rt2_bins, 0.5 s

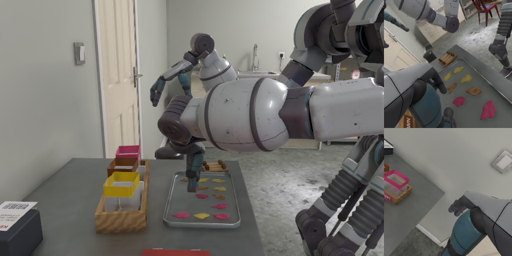R 666 -189 209, 0 0 -100, 100 0 0, 119, tips 21 -14 152, 30 130 154, 6 130 155. L 625 218 40, 0 -1 -100, 21 98 -1, 22, tips 24 -29 133, 25 -88 135, 9 -54 92. Base. Camera 713 1006 418, -10 -96 -26, -99 10 0

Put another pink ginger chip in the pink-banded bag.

0 128 128 128 128 128 128 0 128 128 128 128 128 128 128 128 128 125 129 116 127 128 130 208 128 128 128 128 128 128 128 128 128 128 128 128
